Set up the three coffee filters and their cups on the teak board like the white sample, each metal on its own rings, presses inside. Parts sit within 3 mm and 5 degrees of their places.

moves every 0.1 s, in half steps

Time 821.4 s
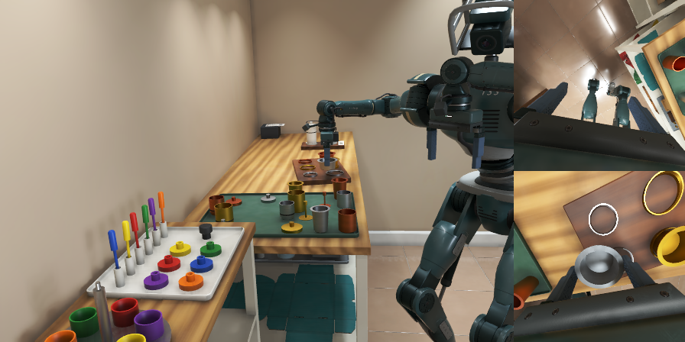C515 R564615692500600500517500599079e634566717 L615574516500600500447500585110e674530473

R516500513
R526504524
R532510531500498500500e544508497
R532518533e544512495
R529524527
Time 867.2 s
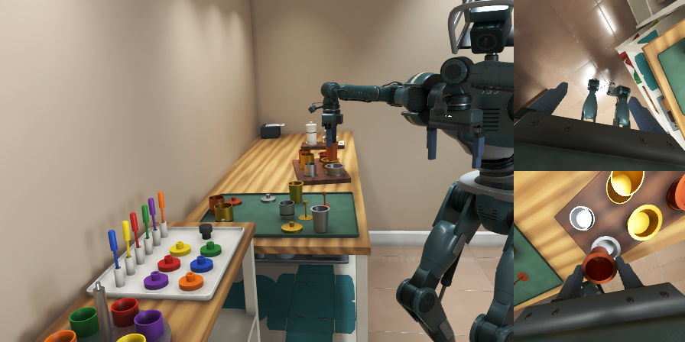C515 R570598700500600500543500590057e641555718 L615574516500600500447500585110e674530473

R506488609500518500500
R506488608500518500500
R506488608502518500500e512474501
R507488612502518500500
R506488609502518500500
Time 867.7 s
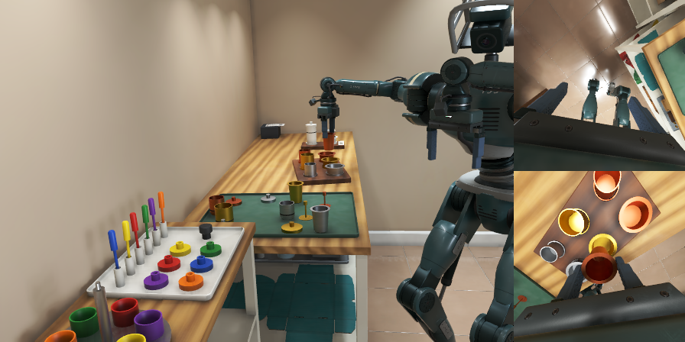C515 R572595730500600499557501582057e645550718 L615574516500600500447500585110e674530472

R504494607502518500500
R504498607502518500500e471496502
R504506597500516500500e465502503
R503516582500514500500e463504502
R501522553502508500500
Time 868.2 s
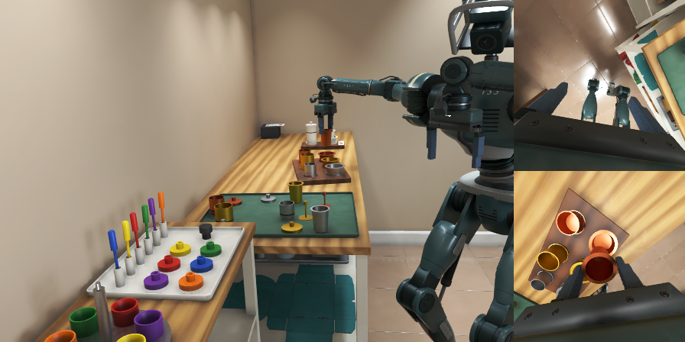C515 R573597756500600499569501573057e638549718 L615574516500600500447500585110e674530473

R501524527502504498500
R498514508
hold
R498500500
hold
R498502500
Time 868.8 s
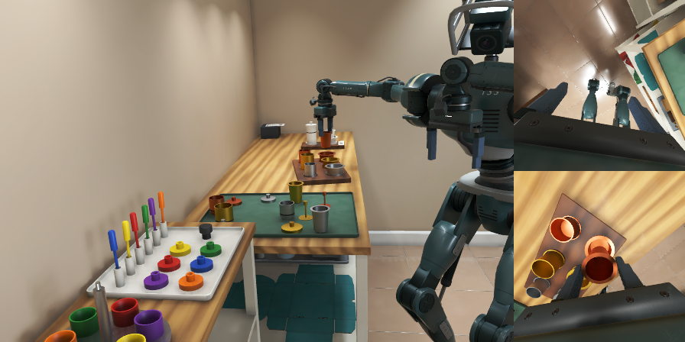C515 R573599758500600500569500572057e636550718 L615574516500600500447500585110e674530473

R500512500
R504528499
R504546499
R500556500500500502500
R500548500
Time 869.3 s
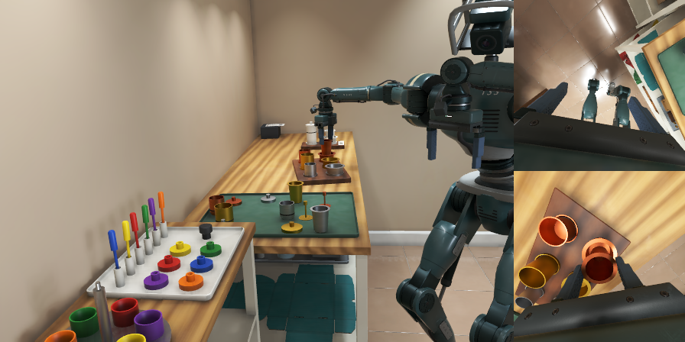C515 R573610758500600500569500572057e637552718 L615574516500600500447500585110e674530473

R500532500e502516498
R500522500500502500500e498514500
R500518500
hold
hold
hold
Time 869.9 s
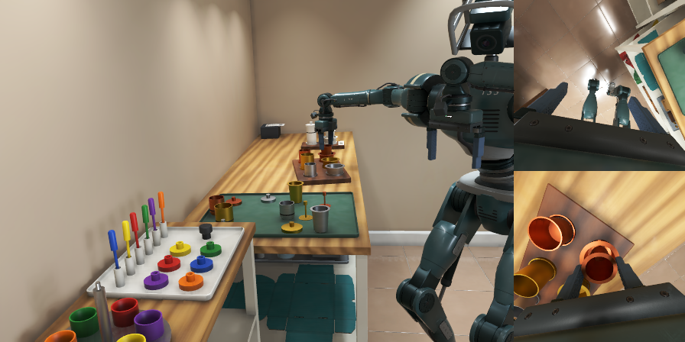C515 R573615758500600500570500571057e637555718 L615574516500600500447500585110e674530473

R500500500500500500510
hold
hold
hold
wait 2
R500480500
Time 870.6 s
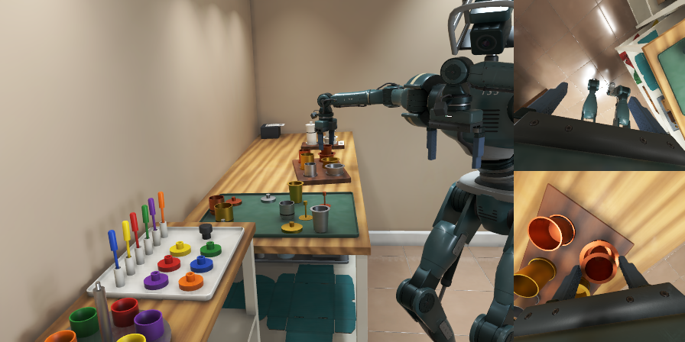C515 R573615758500600500570500571067e637555718 L615574516500600500447500585110e674530473

R499464494
R489466465500498500500
R476476432500496500500
R466486411500496500500e506504499
R462494400500494500500
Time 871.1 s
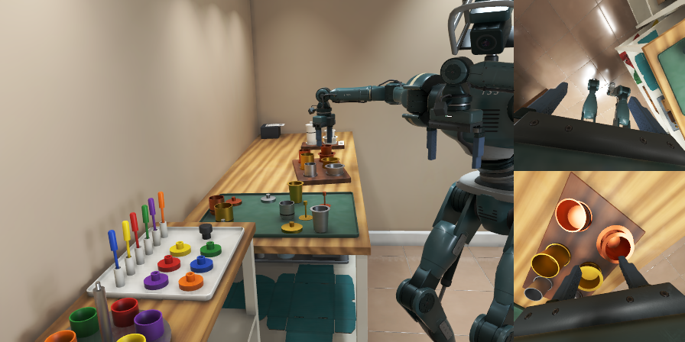C515 R569607745499600500568500573067e639553718 L615574516500600500447500585110e674530473

R459500395498492500500
R461502396498494500500
R461500396500494500500e471500500
R461502394500492500500e465504499
R461502394498492500500e460504498
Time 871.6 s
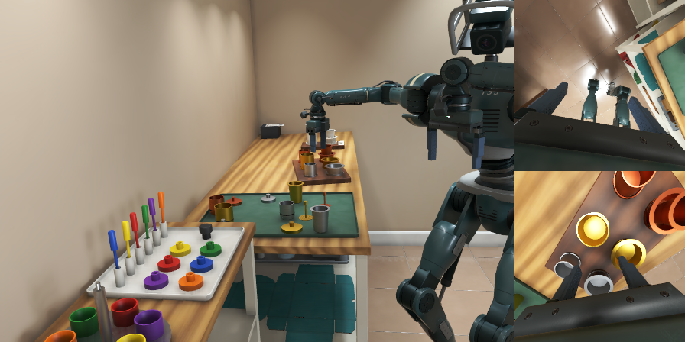C515 R558608717500600501563500577067e633553718 L615575516500600500447500585110e674530473

R460500398498494500500e448498495
R461502396498494500500e440500492
R461502394500492500500e435502488
R461502396500492500500
R460502398498494500500
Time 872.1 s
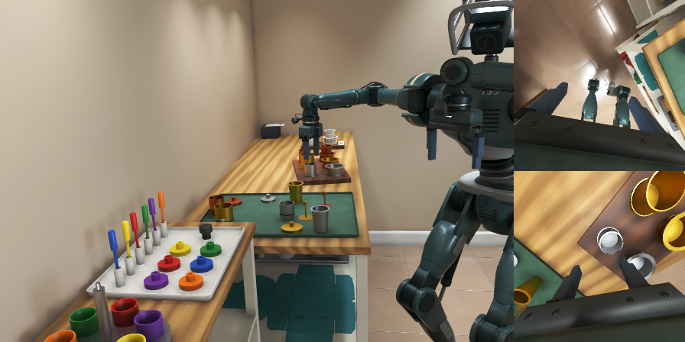C515 R547608688500600501558499581067e617553715 L615575516500600500447500585110e674530473

R460502398498494502500
R461502396500494502500
R461500394500492500500
R461500396500492500500
R461502396498494500500
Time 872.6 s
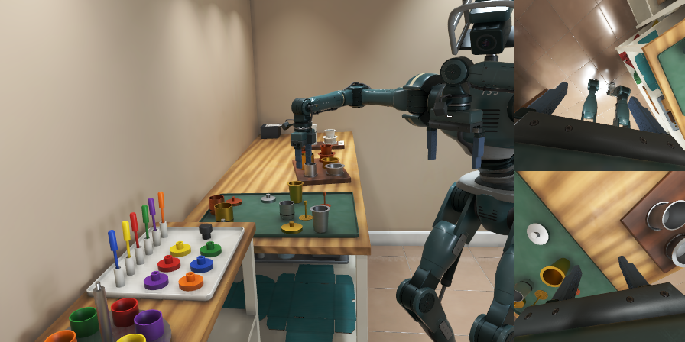C515 R537609660500600501553500585067e595551706 L615574516500600500447500585110e674530473

R460502398498494500500
R464502407500494500500
R470502418500494502506
R478500440e462494459 Le500500500
R485500462
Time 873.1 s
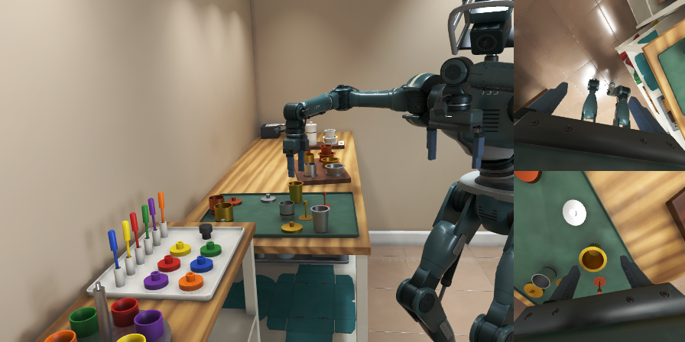C515 R528609637500600500549500587073e579551692 L615574516500600500447500585110e674530473

R494500482
hold
hold
R500500502
hold
hold
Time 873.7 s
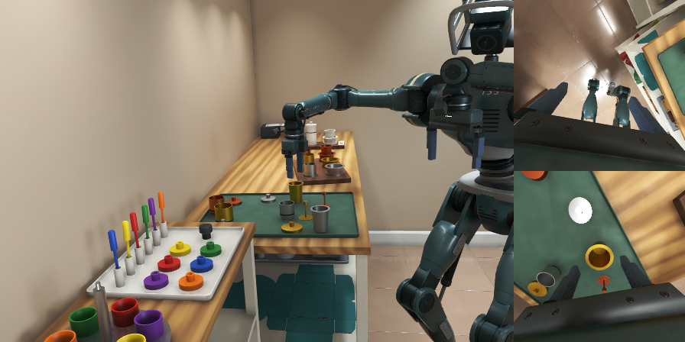C515 R527609634499600500549500587073e578550690 L615574516500600500447500585110e674530473

R500512502
R498524502500498498500
R498536502
R498542500500500500500
R500538500
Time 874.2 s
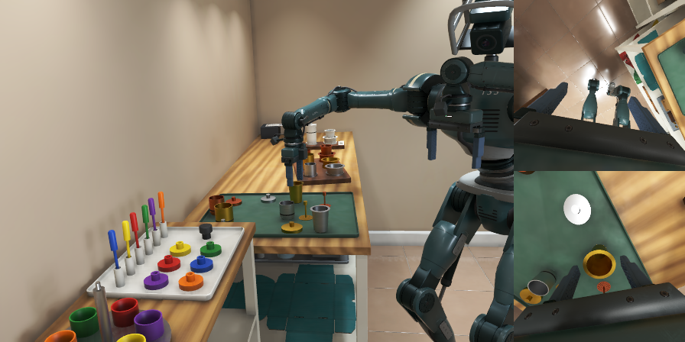C515 R527618635500600500548500588073e577552689 L615574516500600500447500585110e674530473

R500526500
R500514500
hold
hold
R500498500500500500482
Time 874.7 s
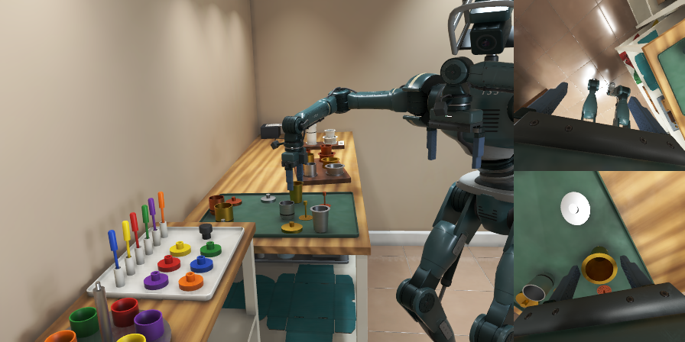C515 R527620635500600500548500588072e577553689 L615574516500600500447500585110e674530473

hold
R500500500
hold
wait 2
R500488500500500500493
R502472502
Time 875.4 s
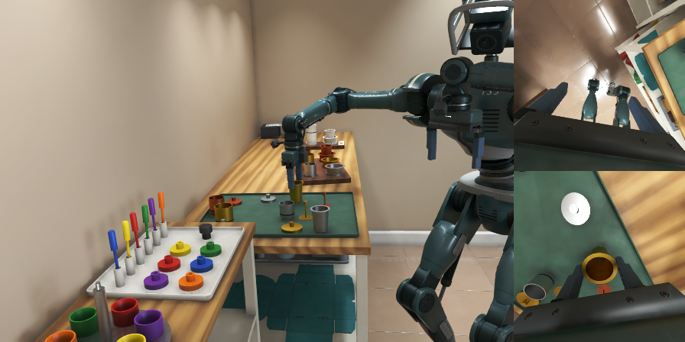C515 R527618635500600500548500588058e577553689 L615574516500600500447500585110e674530473

R507452514
R518442532500500500504
R528446559
R538456580
R543466589
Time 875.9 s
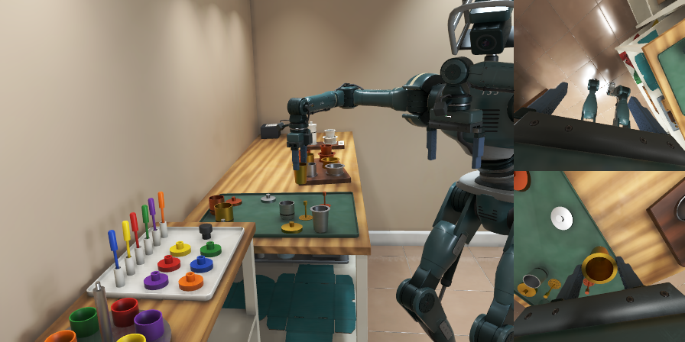C515 R534605649500600500548500588058e586551699 L615574516500600500447500585110e674530473

R546472591
R548478594
R548484594
R546486593e580514537 Le500500500
R546486593
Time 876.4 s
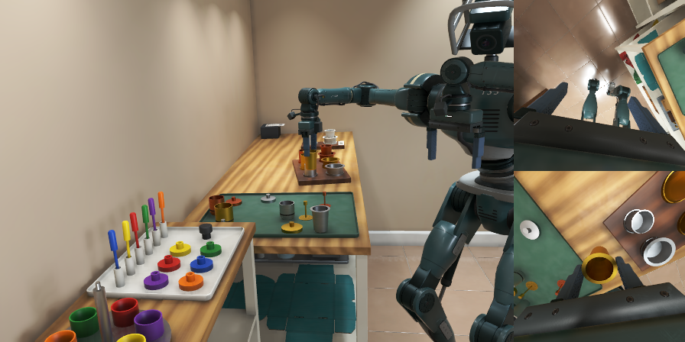C515 R546600674500600500548500588058e608552712 L615574516500600500447500585110e674530473

R547486596
R547486596
R546486593e574508516
R546486593e569506510
R548488594e570494507
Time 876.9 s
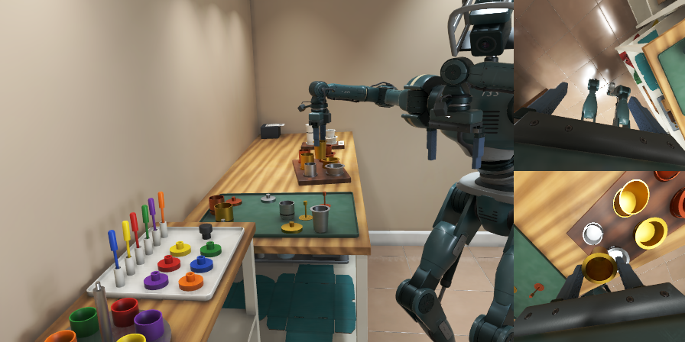C515 R559596700500600499548500588058e629555718 L615574516500600500447500585110e674531473

R547488596e567486504
R547494596
R546498593
R540504584502502500500
R535514569e533506497
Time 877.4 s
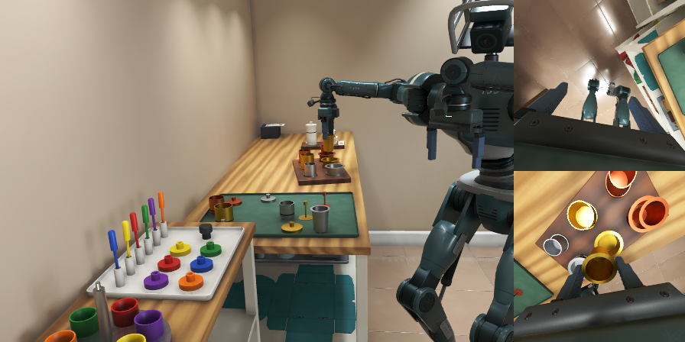C515 R570596723500600500549500587058e644552718 L615574516500600500447500585110e674530473

R524520544
R510520522
R502512509
hold
R500500498
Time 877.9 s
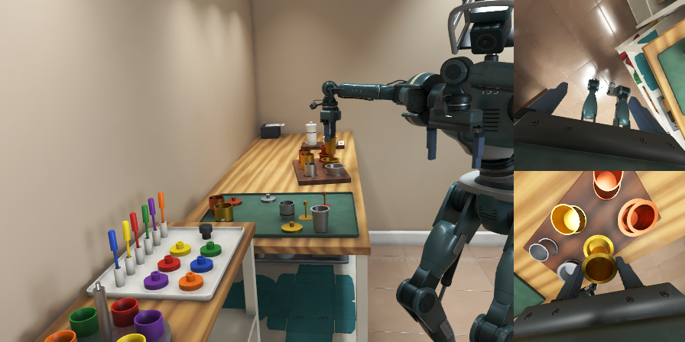C515 R573600729500600500549500587058e647553718 L615574516500600500447500585110e674530473

hold
R500502500
R498512500
R498526500
R498544498
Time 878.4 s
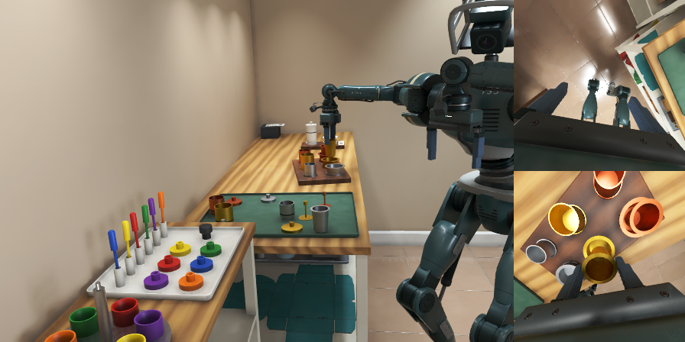C515 R573603729500600500549500587058e647554718 L615574516500600500447500585110e674530473

R498556498e502520498
R500546500
R500532500
R500522500
R500516500
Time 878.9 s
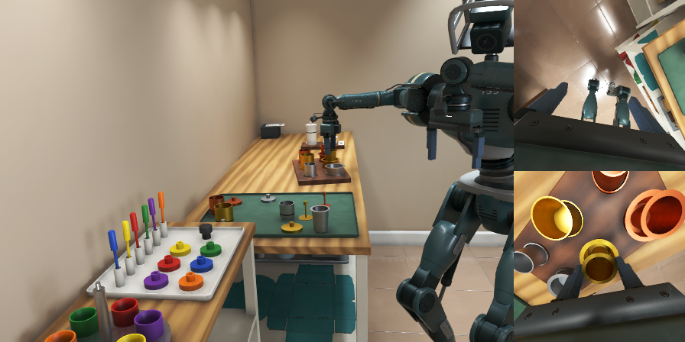C515 R573614729500600500549500587058e647557718 L615574516500600500447500585110e674530473

R500508500
R500502500
hold
hold
R500502500500498500510
R500502500500498500509
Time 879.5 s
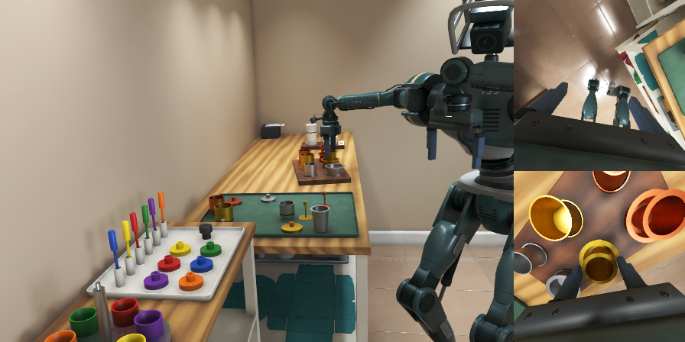C515 R573615729500600500549500587063e647557718 L615574516500600500447500585110e674530473

R500500500500500500500
hold
hold
hold
R500480500
R499462494
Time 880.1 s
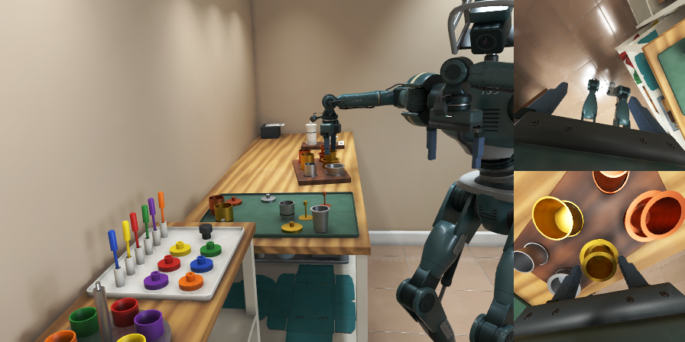C515 R573612729500600500549500587067e647557718 L615574516500600500447500585110e674530473

R491464463500498500500
R485476427500494500500e487500501
R479488406500492500500e481504502
R479494395500490500500e473500502
R478498391498488500500e465500503
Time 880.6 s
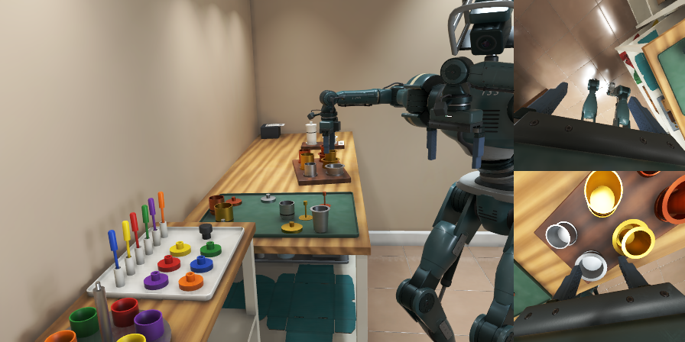C515 R569607707500600500542500591067e643556718 L615574516500600500447500585110e674530473

R476500389498488500507e456498503
R477502393498488500500e449498501
R476502391500488500500e439496499
R476502391500488500500e429500495
R476502389498488500500
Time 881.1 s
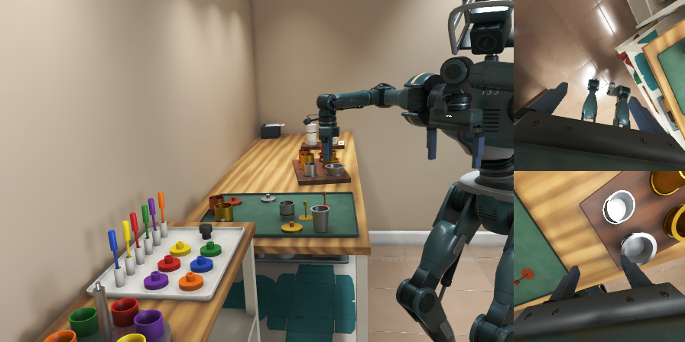C515 R562608677500600500532500595074e628555718 L615574516500600500447500585110e674530473

R478502391498488500500
R477502393500488500500
R478502391500488500500
R478502389498488500500
R476500389498488500500
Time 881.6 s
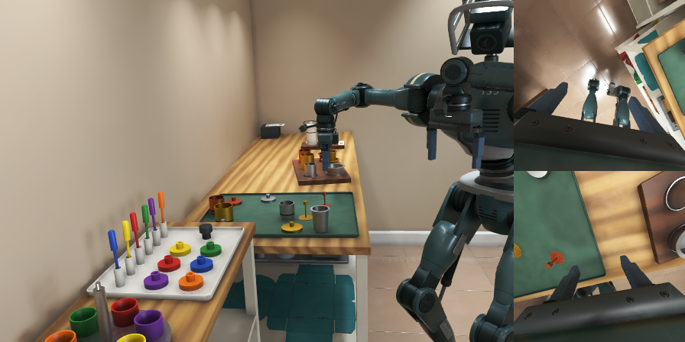C515 R556608647500600500521500598074e602552710 L615574516500600500447500585110e674530473

R476500391498488500500
R477502393498488502500
R478502391500488502500
R477500393500488500500e422488416
R476500391500488500500e427488411
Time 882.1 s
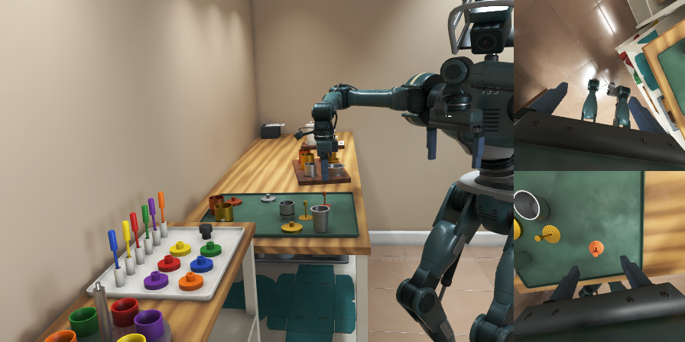C515 R550609618500600500510500600074e578550690 L615574516500600500447500585110e674530473

R476500393498488502500e439490412
R478502391498488500500
R478500391500488500500
R478502389500488500500
R478502389498488502500
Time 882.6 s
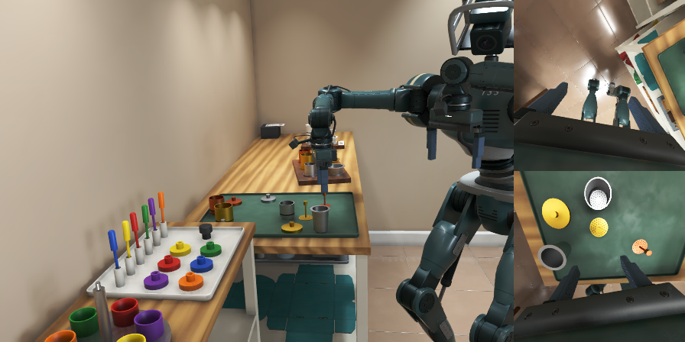C515 R545609591501600500500500600074e563548662 L615574516500600500447500585110e674530473

R477502395498488502500
R479502404500488500500
R483500415500490500500
R486500438
R489500463500498502500
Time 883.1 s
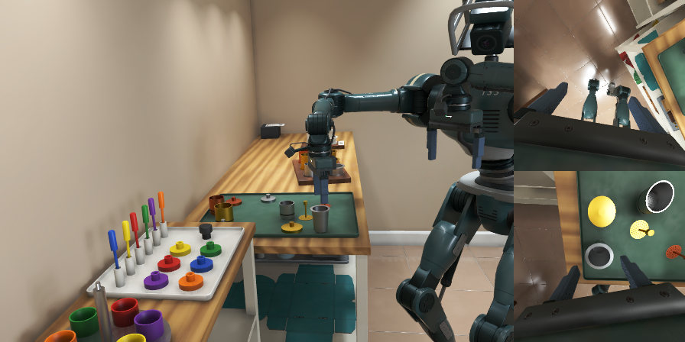C515 R540610566501600500491500600074e560549638 L615574516500600500447500585110e674530473

R495500483500498502500
hold
hold
hold
hold
hold
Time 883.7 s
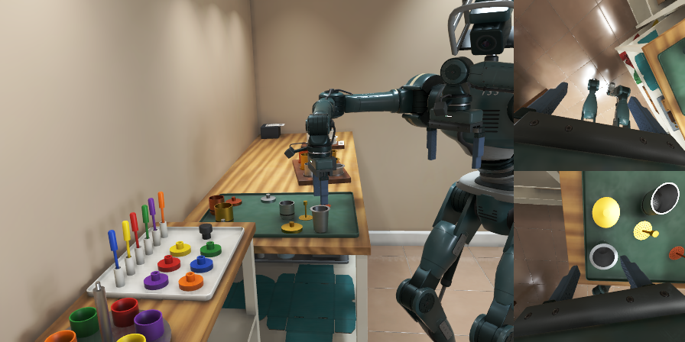C515 R540610564500600500490500599074e560549636 L615574516500600500447500585110e674530473

R499506506
R498514512
R498524512498500500500
R498532508
R499534504
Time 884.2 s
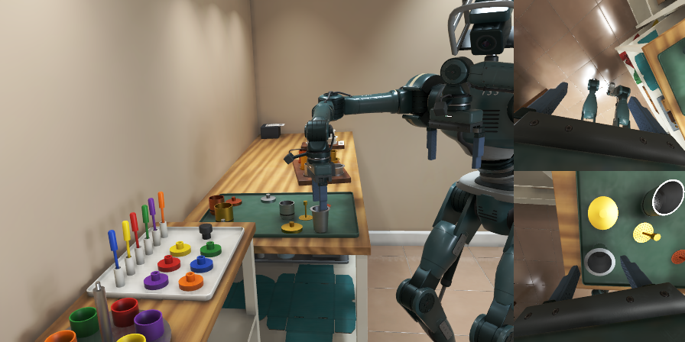C515 R539615566500600499490501599074e560551638 L615574516500600500447500585110e674530473

R500530502
R500524500
R500520500
hold
hold
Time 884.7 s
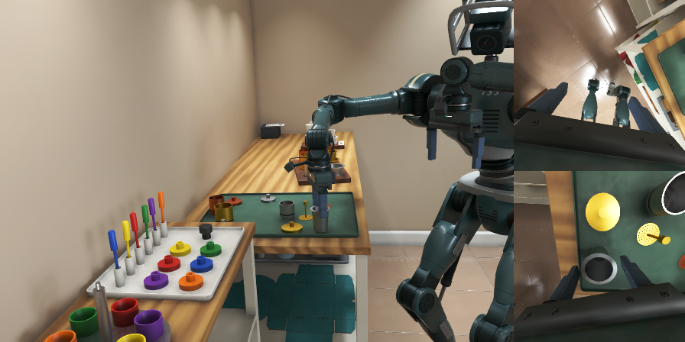C515 R539620567500600499490501599074e560554638 L615574516500600500447500585110e674530473

hold
R500500500500500500482
hold
hold
hold
R500500500
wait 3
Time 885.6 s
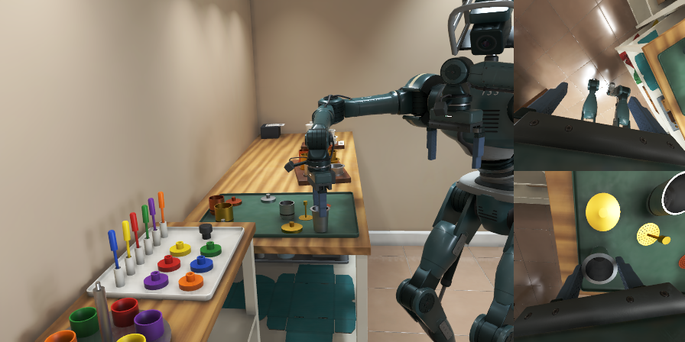C515 R539620567500600499490501599058e560554638 L615574516500600500447500585110e674530473

R500486500500500500493
R502470502
R504452519e499470522 Le500498500
R510442541500502500504
R518446569500504500500
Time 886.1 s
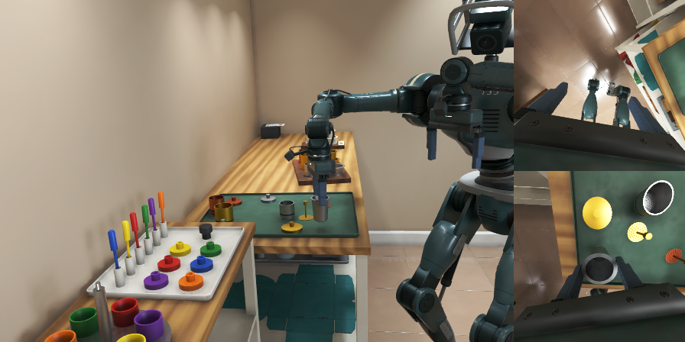C515 R540613569500600499490501600058e560549643 L615574516500600500447500585110e674530473

R523458593500504500500
R525468603500506500500
R528476608502506498500
R528484608502506498500
R528488610502506500500
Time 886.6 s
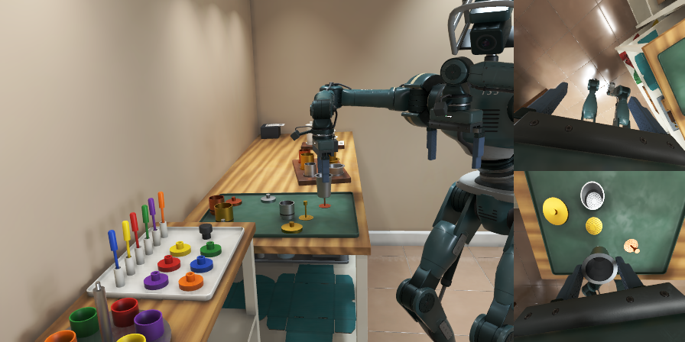C515 R547603598500600499496501600058e566546671 L615574516500600501447500585110e675530473

R528488612500506500500
R526488610500506498500
R528490610502506498500
R528490610502506500500
R528488610500508500500
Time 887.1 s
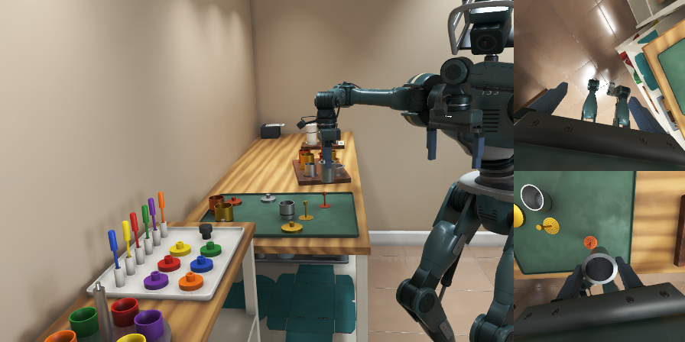C515 R555600628499600500501500600058e584549697 L615574516500600501447500585110e675530473

R526488608500508500500
R528488610502506498500
R528488608502506498500e596524549
R528488610502506500500
R528490610500506500500
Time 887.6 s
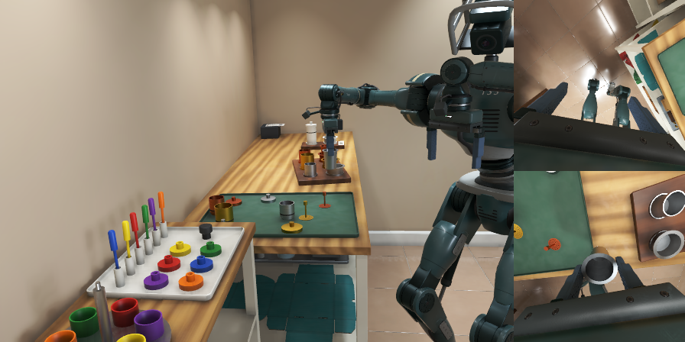C515 R561597655500600500507500600058e611555713 L615574516500600501447500585110e675530473

R528492608500506498500
R528492610502506498500e598490521
R526494610502506500500e595472514
R526498608502506500500e588464508
R524506599500506500500e575476502
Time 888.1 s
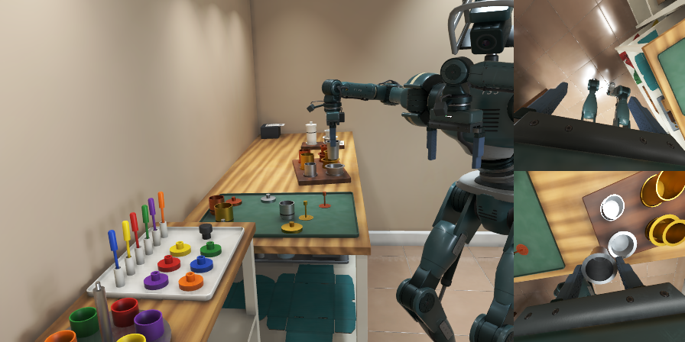C515 R569595684500600500513500599058e637552718 L615574516500600500447500585110e674530473

R520514582500506500500e553492499
R513522556e533500499
R506522528e516502501
R502514511502500500500e505504497
hold
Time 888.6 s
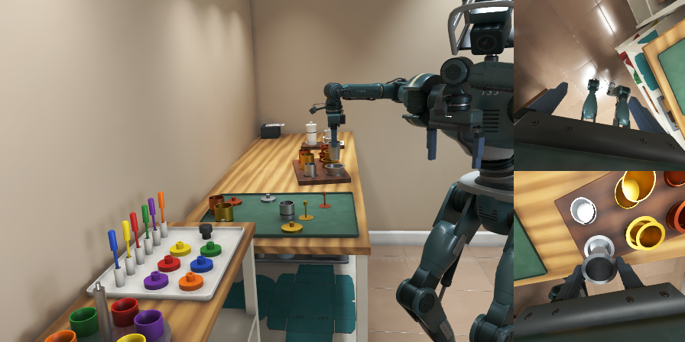C515 R573600701500600500516500599058e645551718 L615574516500600500447500585110e674530473

R500500498
hold
hold
hold
R500514500
R500530500
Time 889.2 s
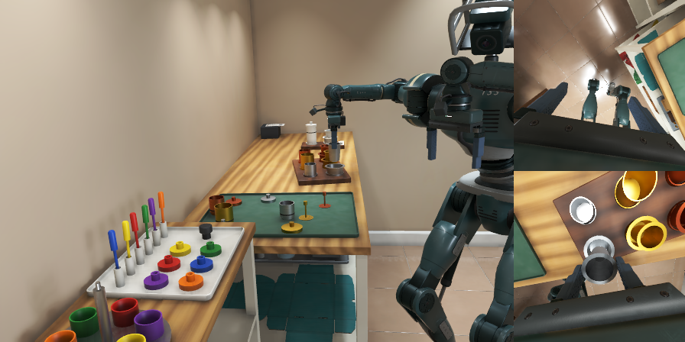C515 R573602700500600500516500599058e645552718 L615574516500600500447500585110e674530473

R500546500
R500556500
R500546500
R500532500e498510500 Le500498500
R500522498
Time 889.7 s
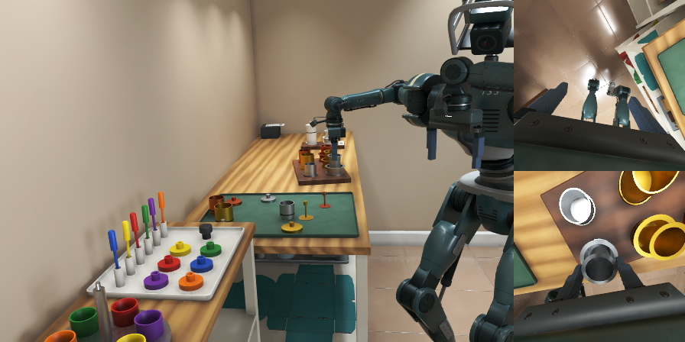C515 R573613700500600500516500599058e645553718 L615574516500600500447500585110e674530473

R498516500
R500508500
R500502500
hold
hold
R500502500500500500510
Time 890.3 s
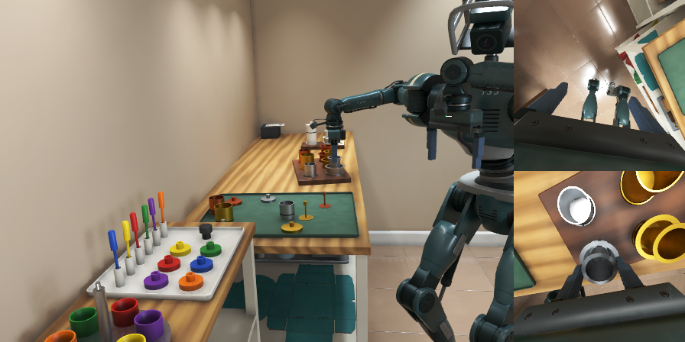C515 R573615700500600500516500599058e645553718 L615574516500600500447500585110e675530473

R500502500500500500509
hold
hold
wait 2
R500478500
R496460497
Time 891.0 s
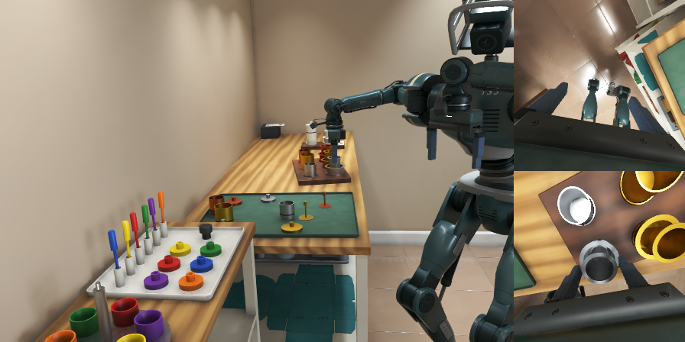C515 R573614700500600500516500599067e645553718 L615574516500600500447500585110e675530473

R470462477
R438476456500500502500e430502504
R418488444499500504500e408506499
R411496438501500504500e401502494
R409500436501500504500e399498487
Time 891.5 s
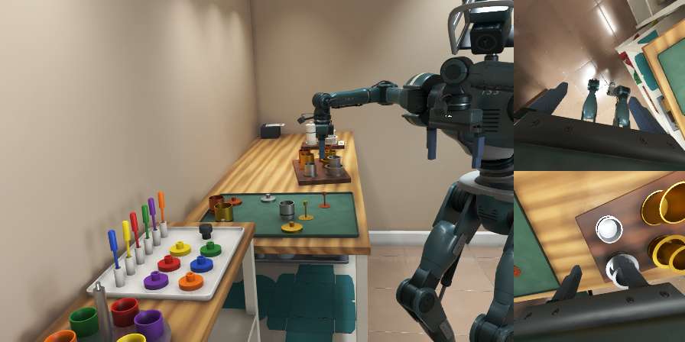C515 R559607691498600500516500599067e627552718 L615574516500600500447500585110e674530473

R409502436501500506500e402498479
R409502438501500506500
R411504438501500506500
R411504436501500506500
R411502436501500506500
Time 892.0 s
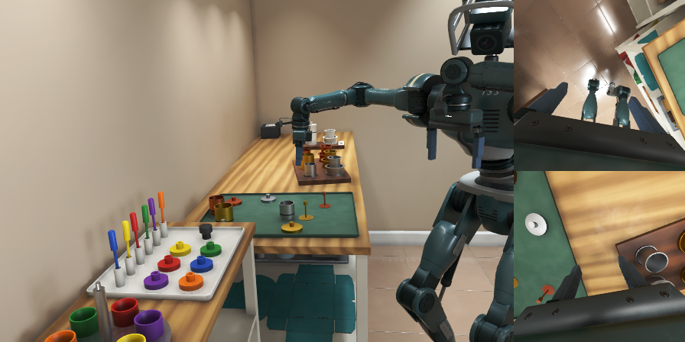C515 R532609671493600501516500599067e600551709 L615574516500600500447500585110e675530473

R409502438501500506500
R409504438501500506500
R411504438501500506500e424498435
R409504436501500506500e425494427
R407502436501500506500e431496420
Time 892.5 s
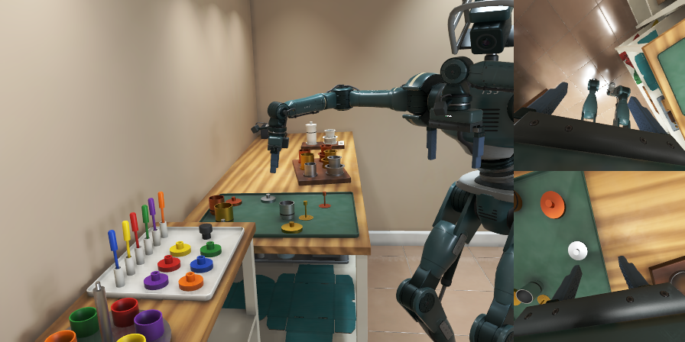C515 R507610654488599502516500599067e578551691 L615574516500600500447500585110e674530473

R410502440501500506500e438500414
R420502444501500506500
R430502453501500506506
R448502467
R468500479
